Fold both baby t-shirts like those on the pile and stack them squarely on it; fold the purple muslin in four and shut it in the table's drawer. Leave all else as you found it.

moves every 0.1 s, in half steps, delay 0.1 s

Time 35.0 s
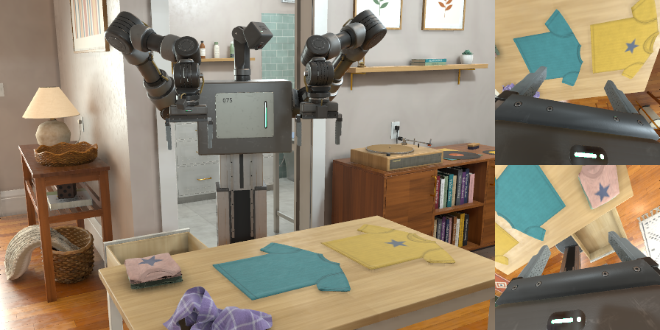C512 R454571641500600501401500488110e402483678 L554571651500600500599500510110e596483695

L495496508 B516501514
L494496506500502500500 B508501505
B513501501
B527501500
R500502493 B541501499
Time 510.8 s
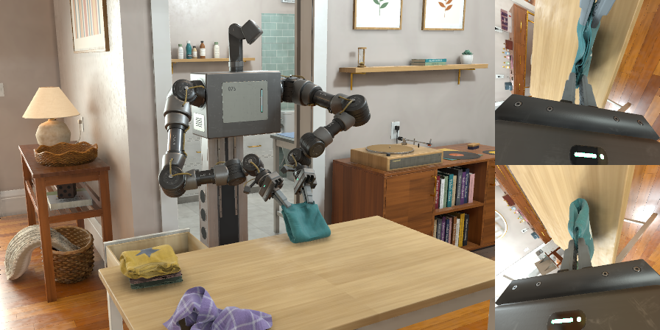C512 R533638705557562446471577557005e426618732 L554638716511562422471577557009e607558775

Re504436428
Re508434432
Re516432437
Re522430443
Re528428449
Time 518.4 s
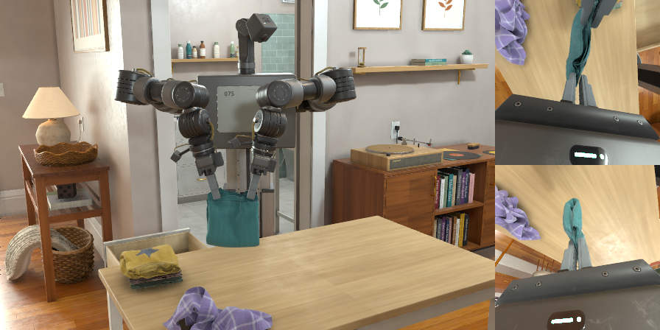C512 R472601607525597499503500600005e409524648 L496601606474597501503500600008e563525641

L498502497 B556498459
B551498463
B542498469
B533499475
B522499485
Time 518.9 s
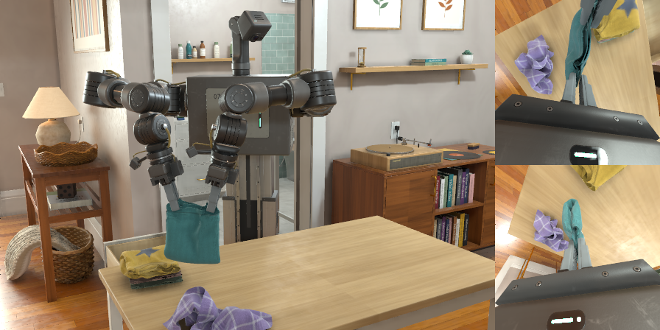C512 R447601583525597495518500598005e391524634 L470601579475597505519499598008e542525604

R505496504 L505496504 B511499493
hold
hold
hold
hold
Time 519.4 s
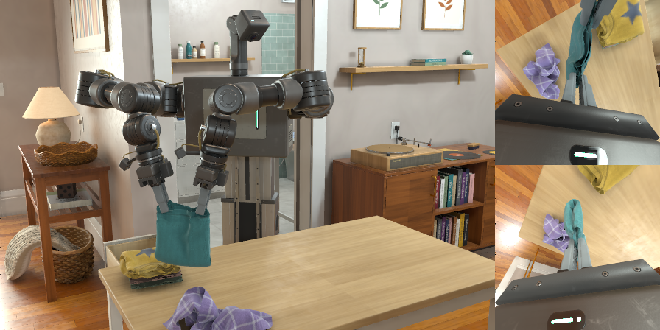C512 R443601579525597494521500598005e388524631 L466601574475597505521500598008e538525597

hold
hold
hold
hold
hold
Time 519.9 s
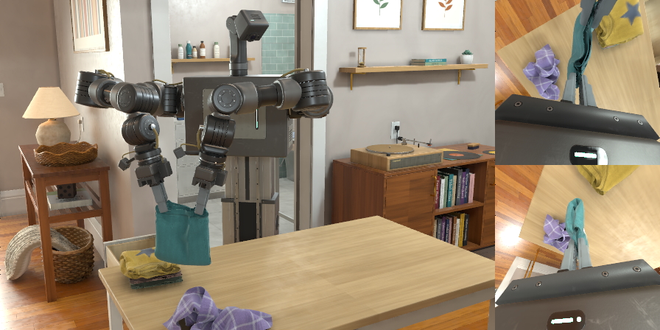C512 R442601579525597494521500598005e387524631 L465601574475597506521500598008e537525597

hold
hold
hold
hold
hold
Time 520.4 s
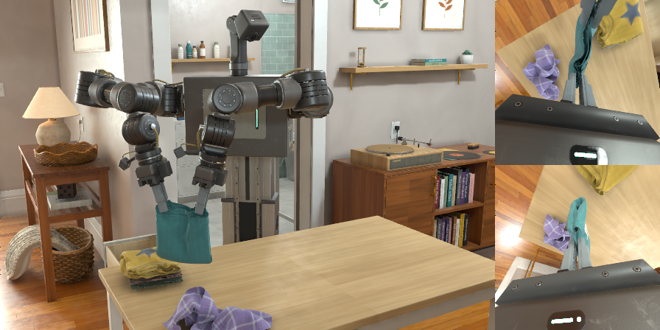C512 R442601579525597494521500598005e387524631 L465601575475597506521500598008e537525597

hold
hold
hold
hold
hold
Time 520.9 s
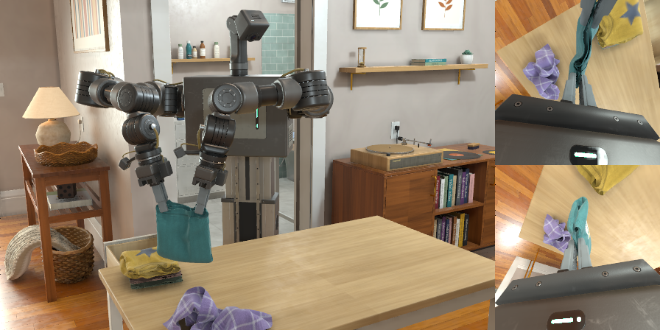C512 R442601580525597494521500598005e387524631 L465600575475597505521500598008e537525597

hold
hold
hold
hold
hold
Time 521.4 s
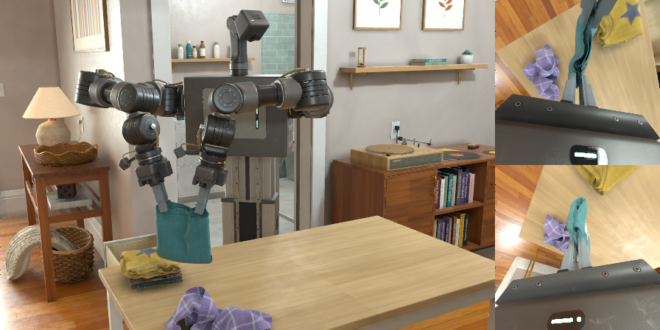C512 R442601580525597494521500598005e387524631 L465600575475597505521500598008e537525597

hold
hold
hold
hold
hold
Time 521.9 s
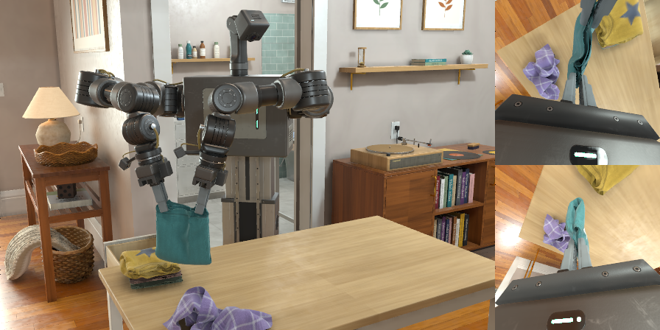C512 R442601579525597494521500598005e387524631 L465600575475597505521500598008e537525597

hold
hold
hold
hold
hold
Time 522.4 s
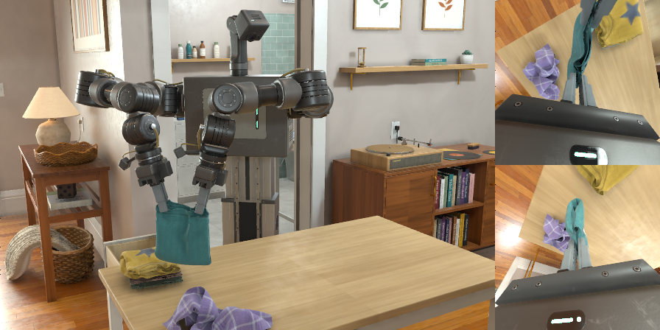C512 R442601579525597494521500598005e387524631 L465600575475597505521500598008e537525597

hold
hold
hold
hold
hold
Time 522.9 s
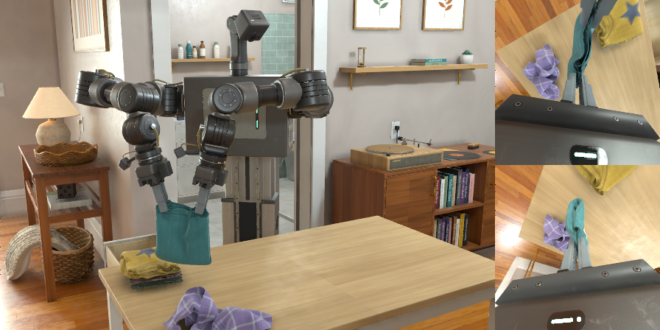C512 R442601580525597494521500598005e387524631 L465600575475597505521500598008e537525597

hold
hold
hold
hold
hold
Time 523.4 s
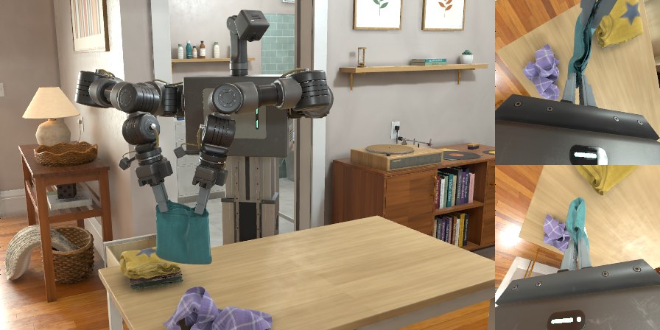C512 R442601580525597494521500598005e387524631 L465600575475597505521500598008e537525597

hold
hold
hold
hold
R495498503500500500500 L495498503
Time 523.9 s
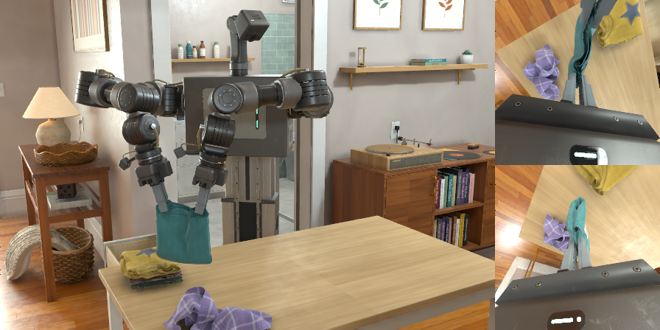C512 R442601580525597494521500598005e387524631 L465600575475597505521500598008e537525597

R485498506500498500500 L486498508500498500500
R472496512500494500500 L474496518500494500500
R460494519500492500500 L462494525500492500500
R450492525500490500500 L452494533500490500500
R443492529500490500500 L446494539500488500500
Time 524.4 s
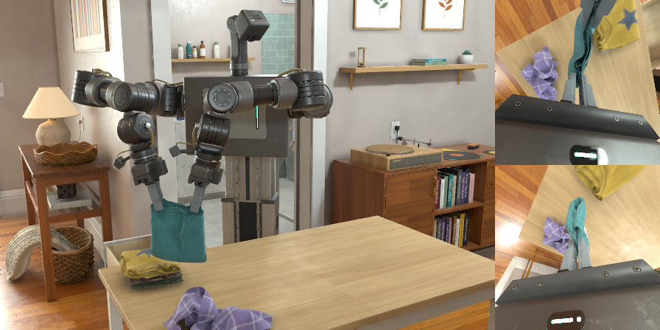C512 R438600581525597495518500598005e383524633 L461600577475597505518500598008e534525598

R443494529502488499500 L446494542500488500500e461494512
R444496531502488499500 L447496541500488500500e460484515
R449496532500488500500 L452496540500488500500e463482515
R453496535500488500500 L454496544500488500500
R458498535500488500500e468486528 L458496546500488500500
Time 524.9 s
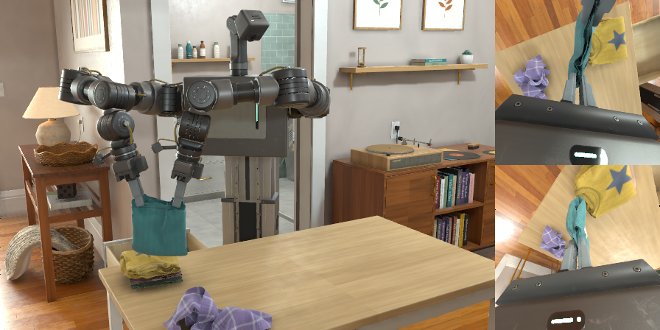C512 R424599589526597498508500600005e372523641 L448599587474597502508500600008e524523601

R460498535502488499500e470474532 L460498547500488500500
R464498538500488500500 L466500548500488500500
R470498539500488500500 L470500548501486502500
R475500540501486502500 L472498551501488502500e477494512
R481500542503486501500 L477500551500488500500e476482514
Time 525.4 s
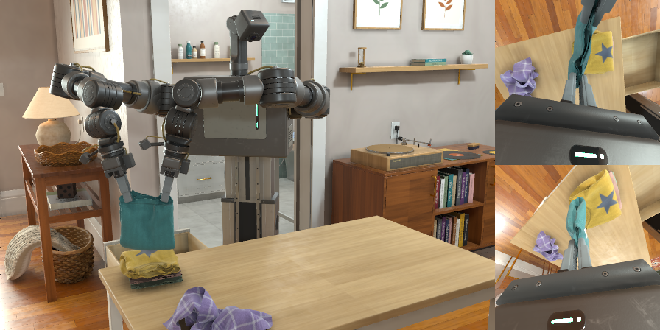C512 R415598598526597500498501600005e363519649 L438598598474597499497500600008e516524604

R483502545502486499500 L481502553500486500500e474484515
R485504546500486500500 L483504554500486500500
R485508546500486500500 L483506557500486500500
R486508543500484500500 L483510557500486500500
R487512545500486500500 L483514557500486500500
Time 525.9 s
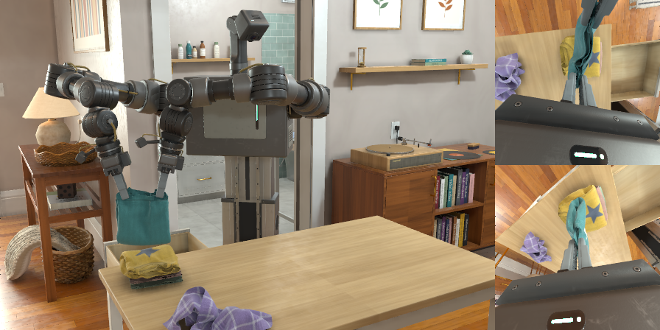C512 R410599608526597504486500599005e357520655 L433599612474597496485500599008e510522607

R487516545500486500500 L484516556500486500500
R488518547502484499500 L485518558500486500500e467492522
R488520547502484499500 L487520557500484500500e464488526
R491522547501484502500 L489522560500484500500e464494526
R491524547501486502500 L489522560500486500500e463510524
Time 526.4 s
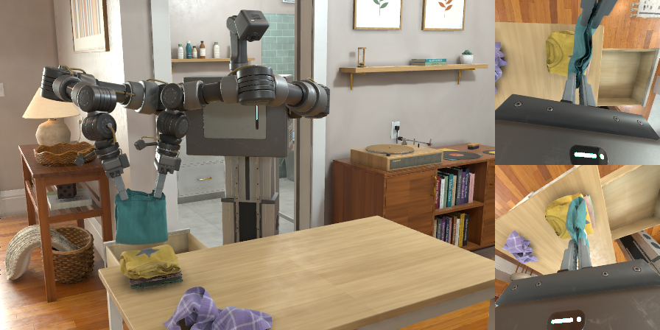C512 R407603619525596507473500596005e351522661 L429603625475597493473500596008e502522612

R493522544500486500500 L492520553500488500500
R496518537500488500500 L495518547500490500500
R498514527500490500500 L497514534500492500500
R499508517 L500510523500494500500
R501504509 L500506512
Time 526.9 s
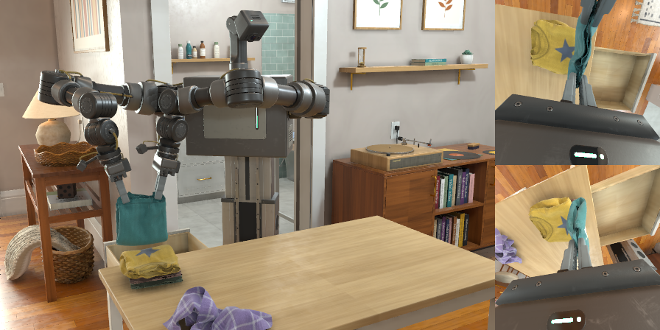C512 R405608629524597509463500593005e348525665 L427608638476597490463500593008e495525617

hold
hold
hold
hold
hold
